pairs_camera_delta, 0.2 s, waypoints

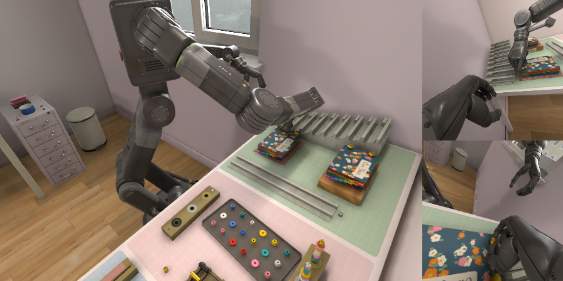R 300 -46 1029, 5 77 64, -38 -58 73, 6, tips 18 32 106, 18 62 108, 7 44 67, -10 40 60, -21 39 54. L 207 -229 1157, 11 96 26, -92 0 39, 31, tips 15 -24 124, 21 -70 125, 4 -69 125, -12 -70 122, -28 -72 109. Base. Camera 644, -7 -79 -60

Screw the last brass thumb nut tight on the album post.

R: position x=+1 y=+1 z=-1 rotation rx=+2.2 ry=+19.5 rz=+14.4 grip=-6 thumb thumb_x=+1 thumb_y=+4 thumb_z=-2 index index_x=+1 index_y=-6 index_z=-3 middle middle_x=+0 middle_y=+0 middle_z=-3 ring ring_x=+0 ring_y=+1 ring_z=-2 little little_x=+0 little_y=+0 little_z=-2 | L: position x=+0 y=+0 z=+0 index index_x=+0 index_y=+0 index_z=+0 middle middle_x=+0 middle_y=+0 middle_z=+0 little little_x=+0 little_y=+0 little_z=+0 | base forward=+0 left=+0 turn_left=+0.0
